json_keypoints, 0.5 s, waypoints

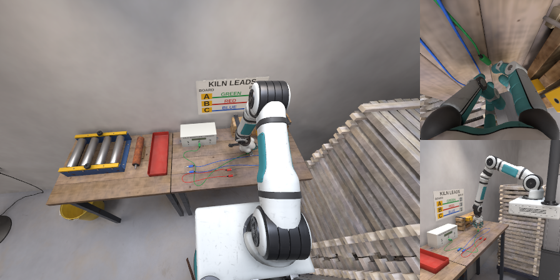R 590 -139 55, 21 -39 -90, 41 -80 44, 38, tips 0 28 100, 17 -6 147, 16 21 146, -16 22 146, -17 -6 146. Base. Camera 17 180 974, 59 -6 -81, -10 -100 0
{"arm": {"points": [565.3, -92.4, 162.5, 578.3, -116.1, 42.0, 602.3, -162.5, 67.8], "thumb": [0.0, 28.2, 99.9], "index": [17.3, -5.5, 146.6], "middle": [15.5, 21.5, 146.5], "ring": [-15.7, 21.6, 146.4], "little": [-17.1, -5.7, 146.3]}, "base": [0.0, 0.0, 0.000]}

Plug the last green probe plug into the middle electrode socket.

{"arm": {"points": [566.6, -89.7, 136.5, 579.6, -113.4, 16.1, 603.5, -159.6, 41.7], "thumb": [0.0, 27.5, 99.1], "index": [16.7, -5.0, 146.2], "middle": [15.9, 21.8, 146.5], "ring": [-15.1, 21.0, 146.3], "little": [-17.6, -6.0, 146.2]}}
